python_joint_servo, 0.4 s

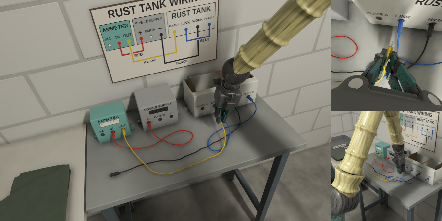R joints 155 10 6 122 -28 -23 55, 666 -222 895, 22 1 -98, -48 -87 -12, 10. Torso joints 498. Camera 202 278 1503, 67 -37 -64, -56 -82 -11
arm.servo_j([2.698, 0.169, 0.105, 2.126, -0.495, -0.403, 0.957])
arm.gripper.move(0.010)
torso.move(0.498)

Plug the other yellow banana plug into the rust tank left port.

arm.servo_j([2.592, 0.220, 0.204, 1.992, -0.501, -0.652, 0.804])
arm.gripper.move(0.000)
